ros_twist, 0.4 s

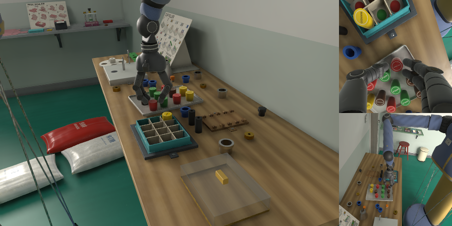R 587 -131 54, 0 0 -100, -65 76 0, 34, tips 0 -29 177, 15 28 179, -15 28 178. Camera 92 -931 460, 52 73 -45, 80 -60 -4

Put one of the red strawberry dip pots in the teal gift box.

twist: {linear: {x: 0.000, y: -0.001, z: -0.008}, angular: {x: 0.00, y: 0.00, z: 0.00}}
gripper: {position: 0.027}
thumb: {thumb_x: 0.000, thumb_y: 0.013, thumb_z: -0.002}
index: {index_x: 0.000, index_y: -0.013, index_z: -0.002}
middle: {middle_x: 0.000, middle_y: -0.010, middle_z: 0.000}
